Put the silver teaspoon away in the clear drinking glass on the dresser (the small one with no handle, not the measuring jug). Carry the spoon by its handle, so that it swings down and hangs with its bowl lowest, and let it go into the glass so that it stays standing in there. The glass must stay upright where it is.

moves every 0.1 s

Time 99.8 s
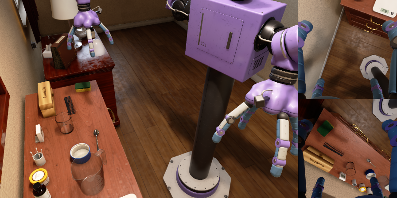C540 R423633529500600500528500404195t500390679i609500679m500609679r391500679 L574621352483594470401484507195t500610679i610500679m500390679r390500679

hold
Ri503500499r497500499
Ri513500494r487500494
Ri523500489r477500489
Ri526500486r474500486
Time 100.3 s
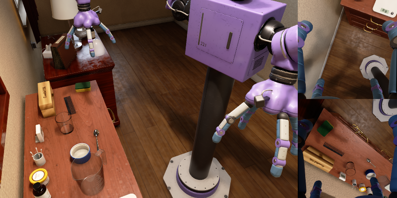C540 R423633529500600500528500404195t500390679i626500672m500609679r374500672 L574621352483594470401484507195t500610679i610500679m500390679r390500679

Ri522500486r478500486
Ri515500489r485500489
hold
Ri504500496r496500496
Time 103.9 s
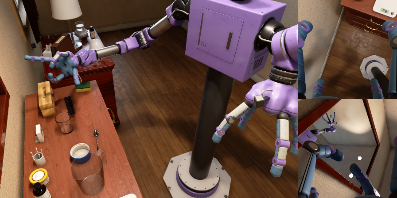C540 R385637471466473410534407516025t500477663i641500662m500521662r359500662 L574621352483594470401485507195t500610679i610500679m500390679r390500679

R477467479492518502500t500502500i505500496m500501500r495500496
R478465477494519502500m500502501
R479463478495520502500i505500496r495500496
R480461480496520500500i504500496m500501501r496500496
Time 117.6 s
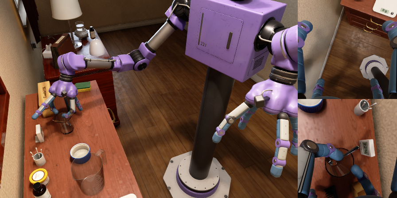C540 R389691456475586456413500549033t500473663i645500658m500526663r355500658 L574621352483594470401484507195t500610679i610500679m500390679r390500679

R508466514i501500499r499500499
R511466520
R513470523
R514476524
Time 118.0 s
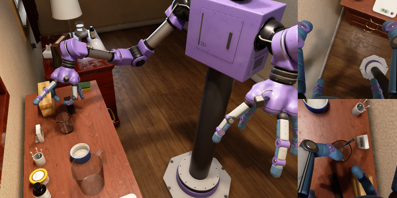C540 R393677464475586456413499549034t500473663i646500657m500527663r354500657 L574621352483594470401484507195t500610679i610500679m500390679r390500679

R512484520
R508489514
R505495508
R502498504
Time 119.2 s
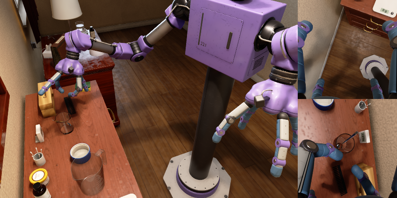C540 R397672471476587456413500549034t500473663i646500657m500527663r354500657 L574621352483594470401484507195t500610679i610500679m500390679r390500679

done
